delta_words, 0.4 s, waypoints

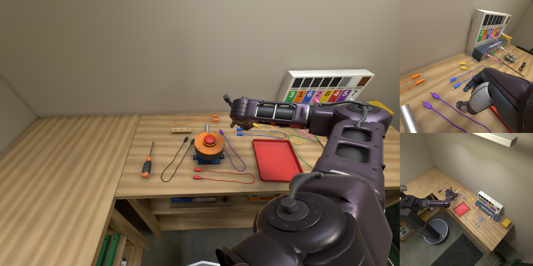R 153 485 513, -31 89 32, 88 15 45, 13, tips 13 21 105, 13 57 105, 5 37 62, -8 33 55, -18 33 50. Base. Head -37 46. Camera 631, 0 72 69, 100 0 0

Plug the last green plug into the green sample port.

R right 138 down 23 near 58 tipnear 21 ccw 6 tipright 15 close 1t500500500i500500500m500500500r500500499l500500500 B500500500
